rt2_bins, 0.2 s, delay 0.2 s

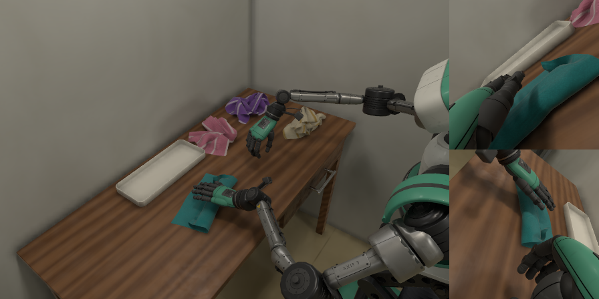R 620 -112 863, 0 -1 -100, 31 95 -1, 32, tips 15 23 124, 21 70 125, 4 71 125, -12 71 122, -27 72 109. L 647 145 784, 34 -1 -94, -94 2 -34, 29, tips 55 -104 74, 27 -143 97, 4 -153 102, -18 -144 98, -40 -123 85. Base. Camera 132 814 1708, 46 -64 -62, -83 -56 -4

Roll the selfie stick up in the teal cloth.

0 128 128 128 128 128 128 169 128 128 128 128 128 128 128 128 128 128 128 128 128 128 128 113 127 130 129 130 141 178 128 128 128 128 128 128 128 128 128 128 128 128 128 128 128 128 128 128
